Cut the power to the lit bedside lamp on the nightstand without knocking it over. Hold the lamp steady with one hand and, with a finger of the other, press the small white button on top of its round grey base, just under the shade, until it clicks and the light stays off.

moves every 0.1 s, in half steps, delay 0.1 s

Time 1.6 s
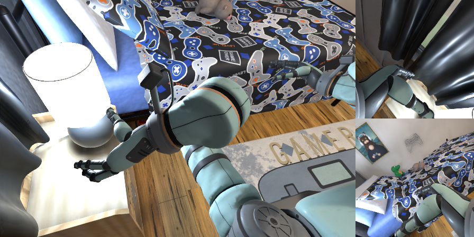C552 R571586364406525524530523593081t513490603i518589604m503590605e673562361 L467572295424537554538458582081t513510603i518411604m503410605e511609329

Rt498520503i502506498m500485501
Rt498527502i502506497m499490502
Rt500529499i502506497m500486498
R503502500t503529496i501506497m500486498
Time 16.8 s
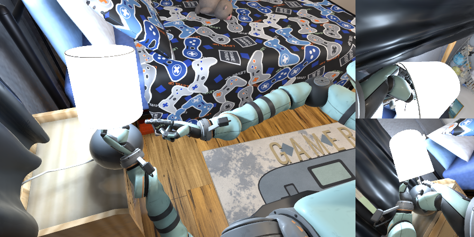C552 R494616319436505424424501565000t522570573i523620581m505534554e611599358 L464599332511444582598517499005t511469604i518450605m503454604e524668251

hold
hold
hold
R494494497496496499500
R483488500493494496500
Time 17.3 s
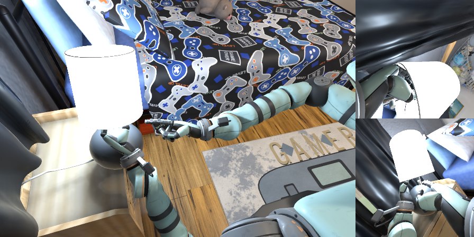C552 R494615318436505424424501565000t522570573i523620581m505534554e611599358 L464599332511444582598517499005t511469604i518450605m503454604e524668251

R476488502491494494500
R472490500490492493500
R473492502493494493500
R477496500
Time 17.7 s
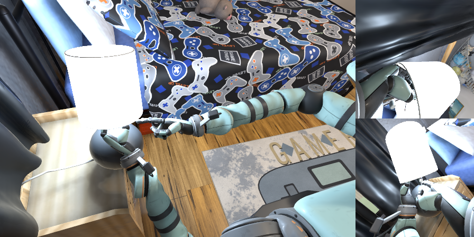C552 R487613319441503419420510559000t522570573i523620581m505534554e605607352 L464599332511445582598517499005t511469604i518450605m503454604e524668251

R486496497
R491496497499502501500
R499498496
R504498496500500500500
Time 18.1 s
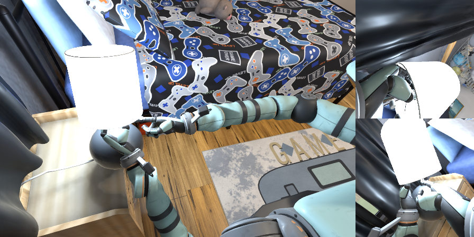C552 R482613320441502419420511559000t522570573i523620581m505534554e602610349 L464599332511444582598517499005t511469604i518450605m503454604e524668251

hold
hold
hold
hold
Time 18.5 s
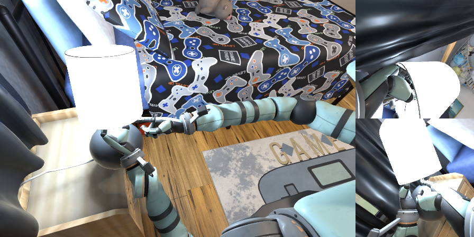C552 R482613319442502419420511558000t522570573i523620581m505534554e602610349 L464599332511444582598517499005t511469604i518450605m503454604e524668251

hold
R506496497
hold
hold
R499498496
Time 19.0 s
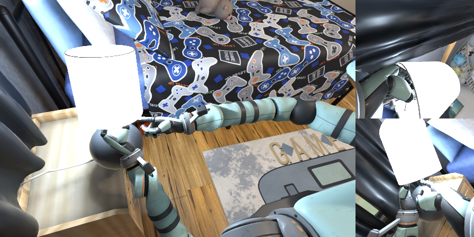C552 R482613320441502419420511558000t522570573i523620581m505534554e602610349 L464599332511444582598517499005t511469604i518450605m503454604e524668251

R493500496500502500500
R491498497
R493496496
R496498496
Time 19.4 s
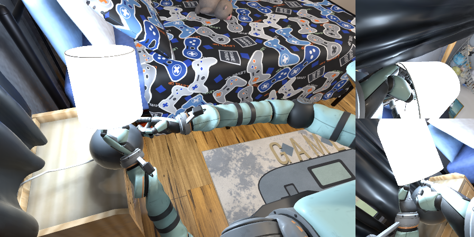C552 R479613320441502419420512559000t522570573i523620581m505534554e600611346 L464599332511444582598517499005t511469604i518450605m503454604e524668251

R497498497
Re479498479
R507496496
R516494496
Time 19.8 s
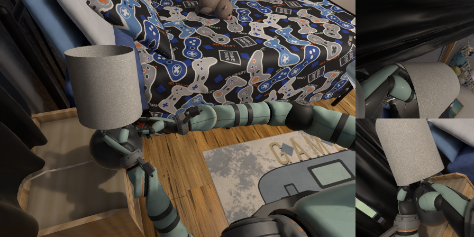C552 R477614320441502419420512559000t522570573i523620582m505534554e598611344 L464599332511444582598518499005t511469604i518450605m503453604e524668251

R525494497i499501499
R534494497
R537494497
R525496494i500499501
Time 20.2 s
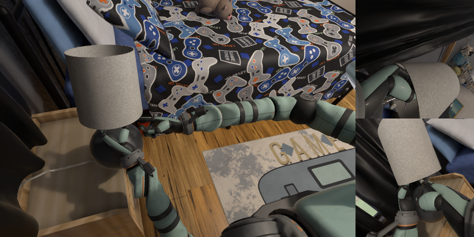C552 R483613320440502420420512559000t522570573i522621580m505534554e603608350 L464599332511444582598518499005t511469604i518450605m503454604e524668251

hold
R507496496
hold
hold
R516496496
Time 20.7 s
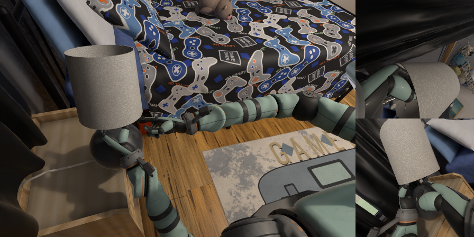C552 R484613320441502419420512559000t522570573i522620582m505534554e603608351 L464599332511444582598517499005t511469604i518450605m503454604e524668251

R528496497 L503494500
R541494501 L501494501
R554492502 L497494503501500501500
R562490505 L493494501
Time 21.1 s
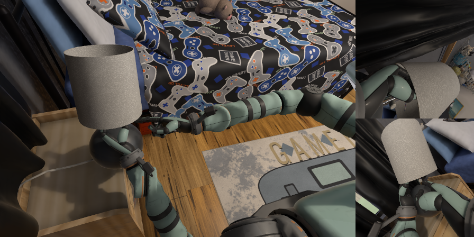C552 R490613320440502420420512559000t522570573i522620582m505534554e610603357 L464598333511444582598518499005t511469604i518450605m503454604e523668252

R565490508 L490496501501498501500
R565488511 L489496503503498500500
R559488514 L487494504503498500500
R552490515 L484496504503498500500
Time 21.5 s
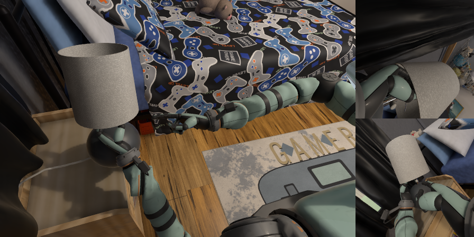C552 R503611323440502420421512560000t522570573i522620582m505534554e621597364 L460598333510443581598517500005t511469604i518450605m503454604e521668253

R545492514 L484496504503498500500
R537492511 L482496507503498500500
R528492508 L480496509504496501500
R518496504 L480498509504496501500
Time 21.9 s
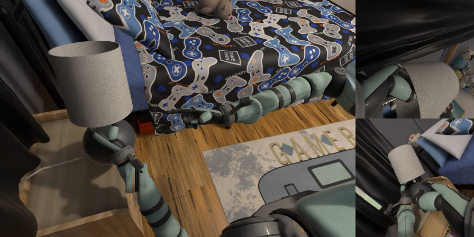C552 R511609327440502420420511559000t522570573i522620582m505534554e629596366 L456599335509440580599517502005t511469604i518450605m503453604e518667256

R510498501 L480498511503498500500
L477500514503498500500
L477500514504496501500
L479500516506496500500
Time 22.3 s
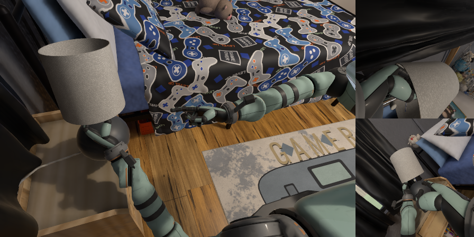C552 R513609328441502420420511559000t522570573i522620582m505534554e630597367 L450600338508438578598517504005t511469604i518450605m503453604e514666260

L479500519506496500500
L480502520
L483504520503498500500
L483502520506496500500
